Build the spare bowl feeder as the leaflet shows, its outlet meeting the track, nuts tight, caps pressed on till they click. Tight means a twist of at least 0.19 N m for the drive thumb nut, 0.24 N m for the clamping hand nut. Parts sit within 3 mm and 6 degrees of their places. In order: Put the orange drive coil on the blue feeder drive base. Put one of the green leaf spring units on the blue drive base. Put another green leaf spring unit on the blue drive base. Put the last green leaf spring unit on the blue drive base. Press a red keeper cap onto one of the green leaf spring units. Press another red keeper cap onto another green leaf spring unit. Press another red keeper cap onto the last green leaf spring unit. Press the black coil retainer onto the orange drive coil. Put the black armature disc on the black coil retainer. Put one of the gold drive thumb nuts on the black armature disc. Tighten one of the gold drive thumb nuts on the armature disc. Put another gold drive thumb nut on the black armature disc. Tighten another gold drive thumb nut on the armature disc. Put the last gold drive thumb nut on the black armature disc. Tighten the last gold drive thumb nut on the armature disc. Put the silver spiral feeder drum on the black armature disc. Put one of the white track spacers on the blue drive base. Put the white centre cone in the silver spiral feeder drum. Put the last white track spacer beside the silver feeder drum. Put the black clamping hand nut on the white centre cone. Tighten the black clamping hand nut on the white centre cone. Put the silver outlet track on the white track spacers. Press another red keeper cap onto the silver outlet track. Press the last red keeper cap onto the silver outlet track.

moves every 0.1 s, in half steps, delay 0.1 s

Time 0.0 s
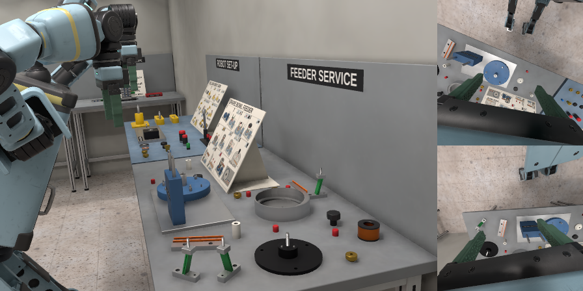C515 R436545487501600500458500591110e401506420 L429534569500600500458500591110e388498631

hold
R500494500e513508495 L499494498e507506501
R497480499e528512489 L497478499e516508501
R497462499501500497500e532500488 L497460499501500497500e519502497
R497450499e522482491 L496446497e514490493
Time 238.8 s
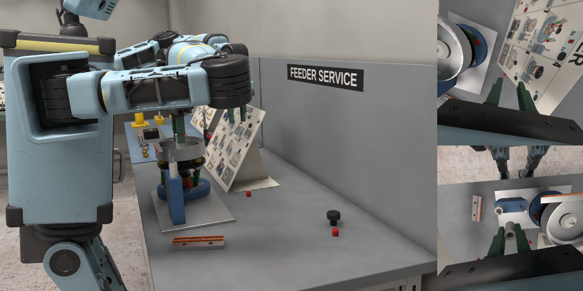C515 R469566523501600500458500591021e505522454 L512569583500600500591500541031e453503631

R461484534 L502500499
R476494519
R490500507
hold
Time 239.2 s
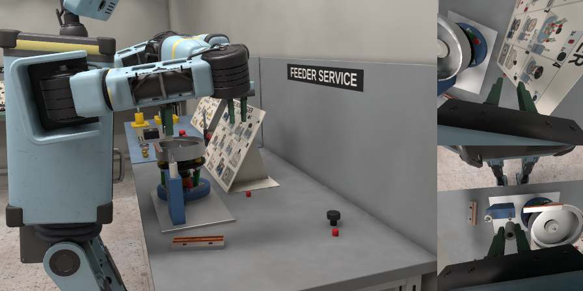C515 R462563530500600500458500591021e505518467 L512569583500600500591501541031e453504631

R500502500
hold
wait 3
R500504500
R500506500
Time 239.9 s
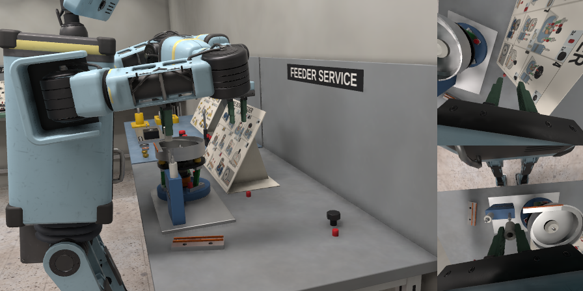C515 R462563530500600500458500591021e505519467 L512569583500600500591500541031e453504631

R500510500
R500512500
R499512498
R499510498
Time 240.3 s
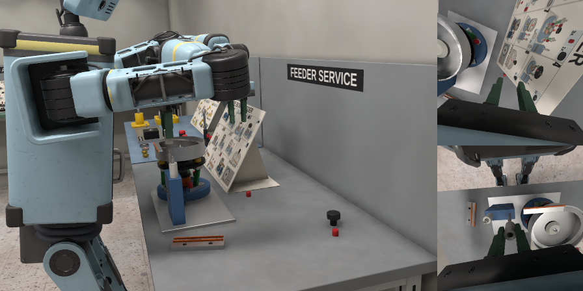C515 R462566530500600500458500591021e505520467 L512569583500600500591500541031e453504631

R499510498
R500512500
R500512500
R500512500
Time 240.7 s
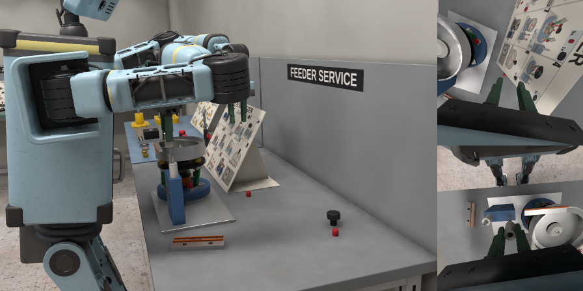C515 R462568529500600500458500591021e506521467 L512569583500600500591500541031e453504631

R499512498
R500512500
R500510500
R498510501
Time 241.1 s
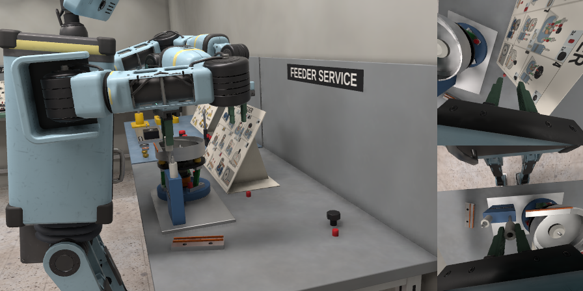C515 R462570529500600500458500591021e506523467 L512569583500600500591500541031e453504631

R500512500
R500512500
R500512500
R500512500
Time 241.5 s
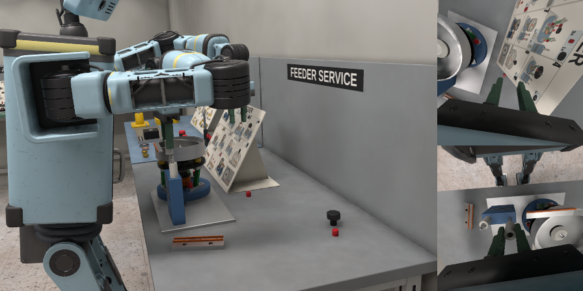C515 R461573529500600500458500591021e506525467 L512569583500600500591500541031e453504631

R500512500
R500510500
R500510500
R500512500
